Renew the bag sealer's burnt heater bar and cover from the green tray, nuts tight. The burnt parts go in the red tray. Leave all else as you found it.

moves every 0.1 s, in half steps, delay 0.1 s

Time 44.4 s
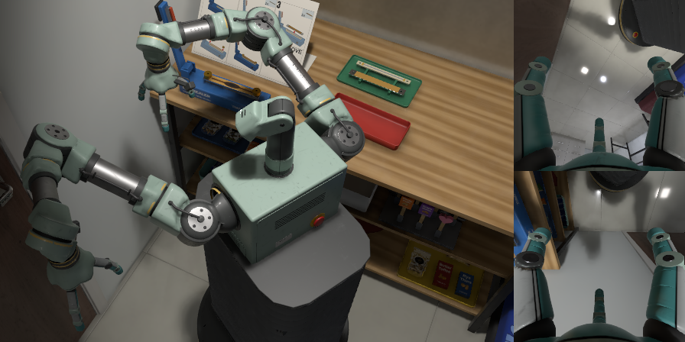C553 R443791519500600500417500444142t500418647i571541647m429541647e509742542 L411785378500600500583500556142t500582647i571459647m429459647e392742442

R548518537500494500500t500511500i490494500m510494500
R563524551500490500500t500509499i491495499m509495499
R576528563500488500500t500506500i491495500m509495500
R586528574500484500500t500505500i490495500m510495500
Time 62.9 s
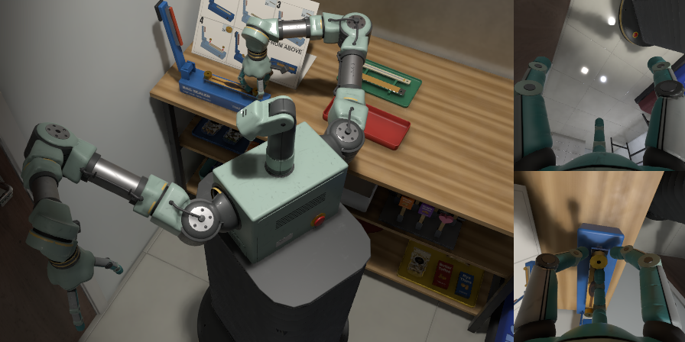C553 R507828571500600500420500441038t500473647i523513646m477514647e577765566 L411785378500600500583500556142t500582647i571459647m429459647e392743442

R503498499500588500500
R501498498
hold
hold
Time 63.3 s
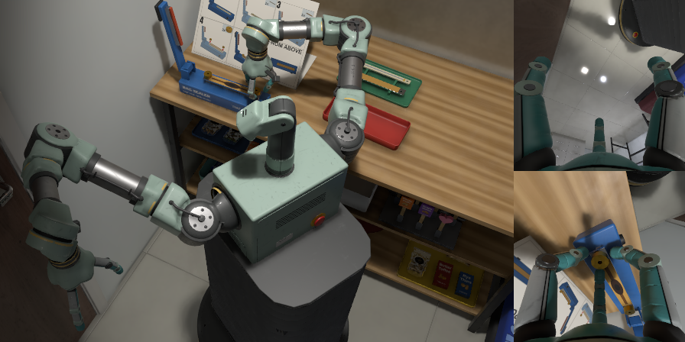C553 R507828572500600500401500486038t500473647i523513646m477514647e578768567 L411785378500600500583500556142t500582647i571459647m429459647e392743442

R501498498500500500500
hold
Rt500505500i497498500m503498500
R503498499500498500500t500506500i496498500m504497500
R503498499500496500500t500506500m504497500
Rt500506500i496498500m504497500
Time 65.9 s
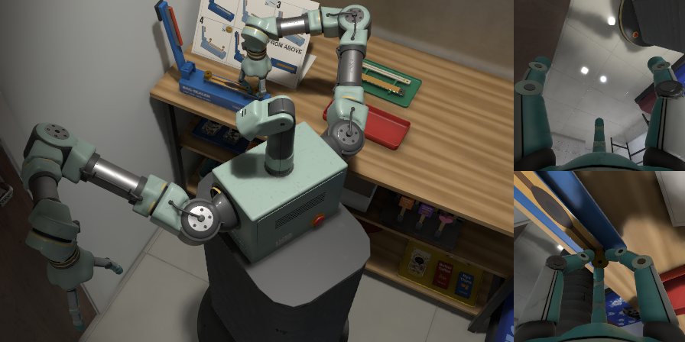C553 R507828572500600500600500500020t500483647i516509646m483509646e576758565 L411785378500600500583500556142t500582647i571459647m429459647e392742442

R507496497500368500500
R506496499500368500500i480488488m520491489
R506496499500368500500
R506496499500368500500
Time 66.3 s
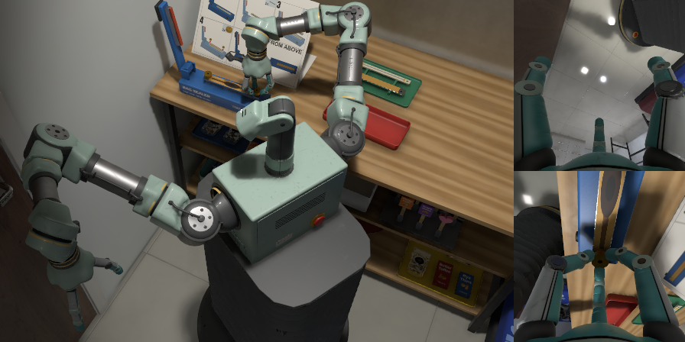C553 R507828571500600500569500573020t500483647i517509646m484509646e576755564 L411785378500600500583500556142t500582647i571459647m429459647e392743442

R506496499500368500500
R504496500500368500500
R504496500500368500500
R503496499500368500500
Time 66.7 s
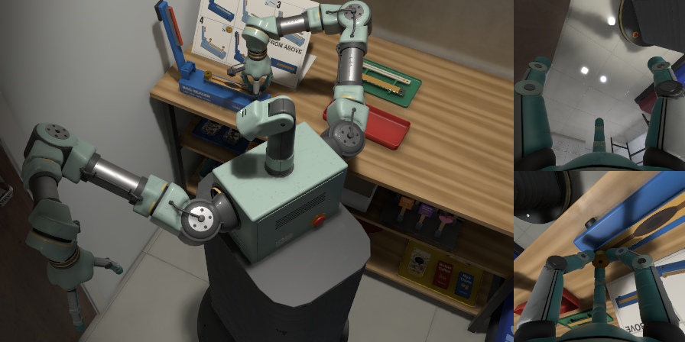C553 R507828571500600500494500600020t500483647i517509646m484510646e576753564 L411785378500600500583500556142t500582647i571459647m429459647e392743442

R503496499500376500500
R503496499500412500500
hold
Rt500514493i482490490m517491491
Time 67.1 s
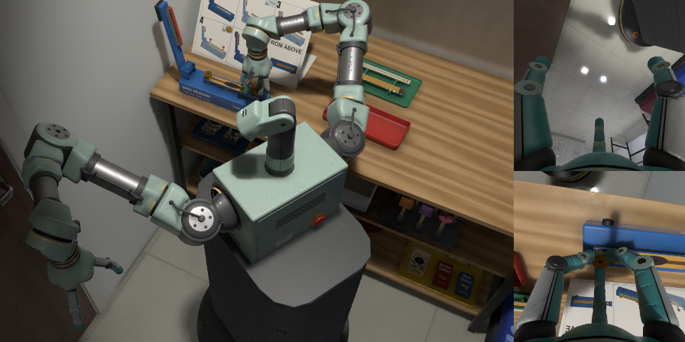C553 R507828571500600500433500574020t500484647i517509646m484510646e575752563 L411785378500600500583500556142t500582647i571459647m429459647e392743442

Rt500512494i485492492m513493493
hold
Rt500509496i488493494m510494495
R501496498500502500500t500503499i496497499m504498499
Rt500499500i501500500m499500500
R501496498500504500500t500498500i502501500m499501500
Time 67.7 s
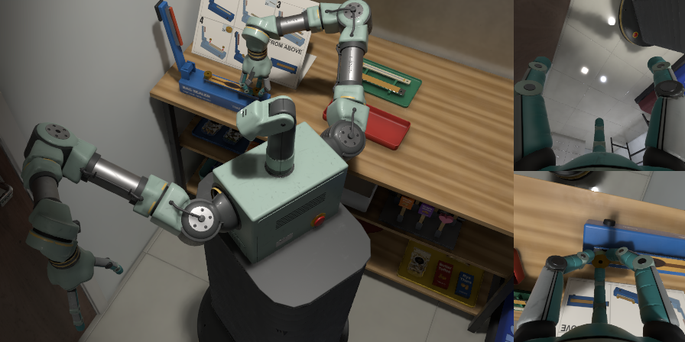C553 R507827571500600500432500574023t500483647i518510647m483511647e575752563 L411785378500600500583500556142t500582647i571459647m429459647e392743442

R501498498500510500500t500497499i503502499m498501499
R501498498500546500500t500496499i503502499m497502499
R503498499500588500500t500492500i505503500m494503500e497502501
R503498499500620500500i503502500m496502500
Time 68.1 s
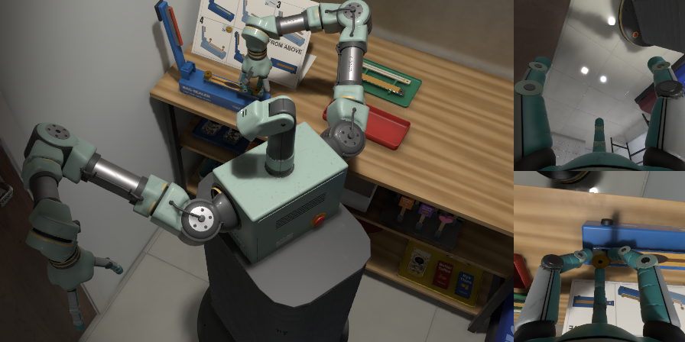C553 R507827571500600500444501583030t500478646i521512646m480512646e575752563 L411785378500600500583500556142t500582647i571459647m429459647e392743442

R503498499500630500500t500496500
R501498498500632500500
R503498499500632500500
R503498499500632500500
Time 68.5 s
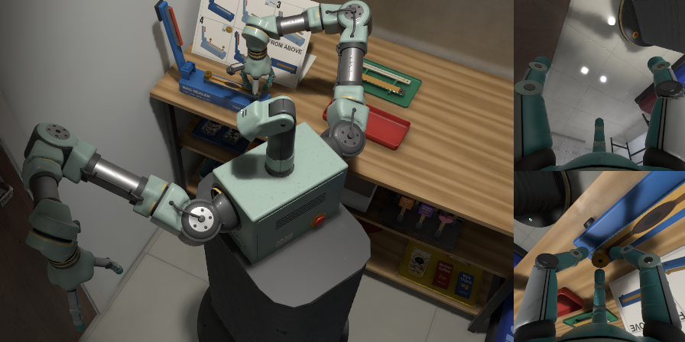C553 R507827571500600499520501598038t500473647i523513646m477514646e575753563 L411785378500600500583500556142t500582647i571459647m429459647e392743442

R503498499503632499500
R501498498501634498500
R501498498500634500500
R501496498500632500500
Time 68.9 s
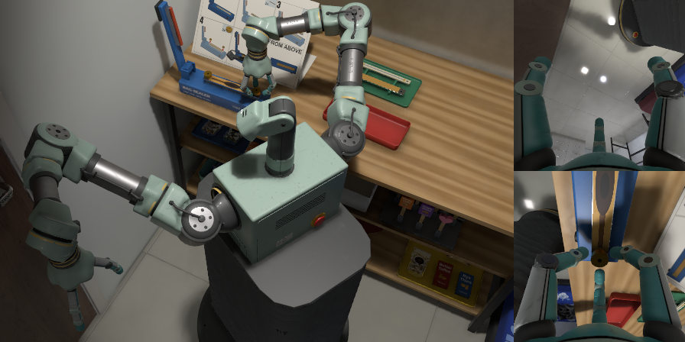C553 R507827571500600500585500552038t500473647i523513646m477514646e576755564 L411785378500600500583500556142t500582647i571459647m429459647e392743442

R503498499502632501500
R503498499500632500500e498508503
R503498499500632500500
R501496498500632500500
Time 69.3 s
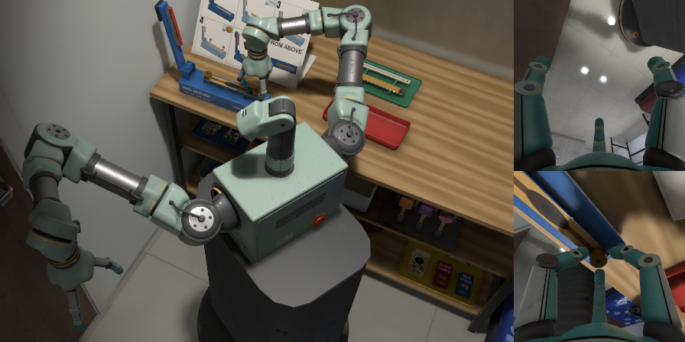C553 R507827572500600500596500473038t500473647i523513646m477514646e577758565 L411785378500600500583500556142t500582647i571459647m429459647e392743442

R501498498500632500500
R501498498500632500500
R501498498500632500500
R501498498500632500500
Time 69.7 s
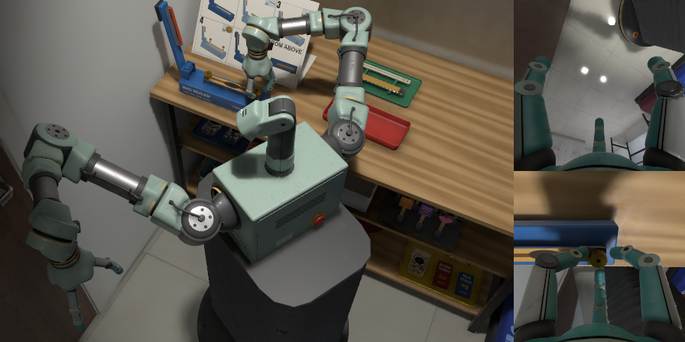C553 R507827572500600500547500412038t500473647i523513646m477514646e577760565 L411785378500600500583500556142t500582647i571459647m429459647e392743442

R503498499501632498500
R503498499500632500500
R503498499500632500500
R502498497500632500500e496512502
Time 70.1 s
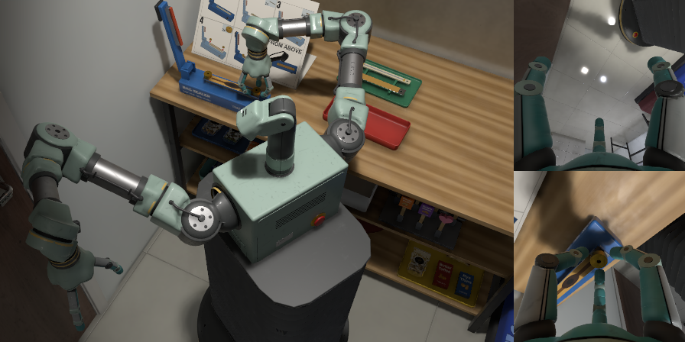C553 R507827572500600500468500405038t500473647i523513646m477514646e577763566 L411785378500600500583500556142t500582647i571459647m429459647e392743442

R501498498500632500500
R501498498500632500500
R501498498500626500500
R503498499500588500500
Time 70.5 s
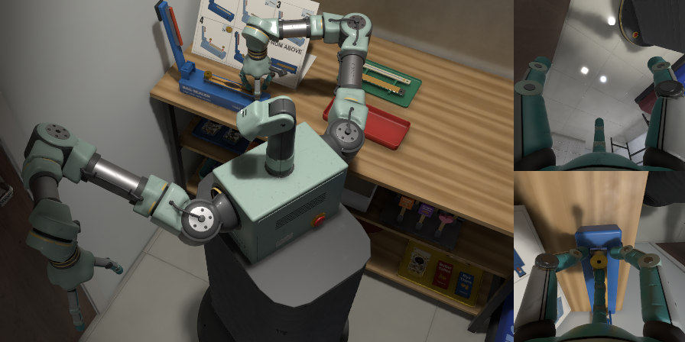C553 R507827571500600500409500458038t500473647i523513646m477514646e577766566 L411785378500600500583500556142t500582647i571459647m429459647e392743442

R501498498500544500500
hold
R501498498
hold
